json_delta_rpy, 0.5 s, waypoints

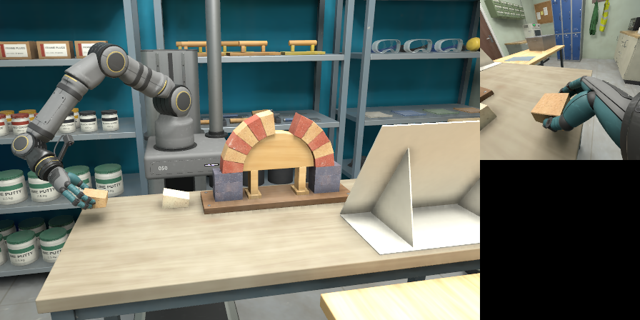R 426 -212 62, -3 76 -65, 100 4 0, 44, tips 13 9 105, 17 66 105, 3 66 105. Base. Camera 1329 -2 423, -94 17 -30, 18 98 -1

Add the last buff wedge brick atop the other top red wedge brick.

{"arm": {"position": {"x": 38.0, "y": 137.1, "z": 125.0}, "rotation": {"roll": -21.9, "pitch": -0.6, "yaw": -0.1}, "grip": 0.36, "thumb": {"thumb_x": 1.0, "thumb_y": 28.0, "thumb_z": -7.0}, "index": {"index_x": 0.0, "index_y": -16.8, "index_z": -3.3}, "middle": {"middle_x": 0.7, "middle_y": -11.6, "middle_z": -3.0}}, "base": {"forward": 0.0, "left": -0.2, "turn_left": 0.0}}
